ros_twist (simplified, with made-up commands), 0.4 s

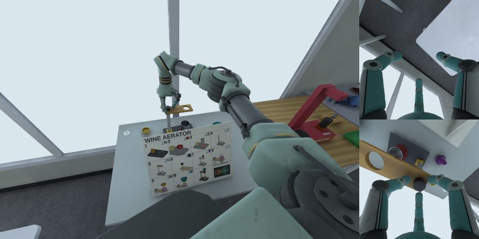R 644 -273 216, 0 0 -100, 31 95 0, 43, tips 0 -30 146, 25 15 146, -26 15 146. L 492 502 277, 1 -1 -100, -84 55 -1, 81, tips 0 48 146, 42 -24 147, -42 -25 147. Base. Head -29 44. Camera 99 -39 688, 63 -36 -69, -49 -87 0

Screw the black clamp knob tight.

right_twist: {linear: {x: -0.001, y: 0.000, z: 0.001}, angular: {x: 0.00, y: 0.01, z: 2.09}}
right_gripper: {position: 0.045}
right_thumb: {thumb_x: 0.000, thumb_y: -0.002, thumb_z: 0.001}
right_index: {index_x: 0.000, index_y: 0.000, index_z: 0.000}
right_middle: {middle_x: -0.002, middle_y: 0.002, middle_z: 0.001}
left_twist: {linear: {x: 0.000, y: 0.000, z: 0.000}, angular: {x: 0.00, y: 0.00, z: 0.00}}
left_gripper: {position: 0.082}
left_thumb: {thumb_x: 0.000, thumb_y: 0.000, thumb_z: 0.000}
left_index: {index_x: 0.000, index_y: 0.000, index_z: 0.000}
left_middle: {middle_x: 0.000, middle_y: 0.000, middle_z: 0.000}
cmd_vel: {linear: {x: 0.000, y: 0.000}, angular: {z: 0.000}}
head: {pan: 0.00, tilt: 0.00}
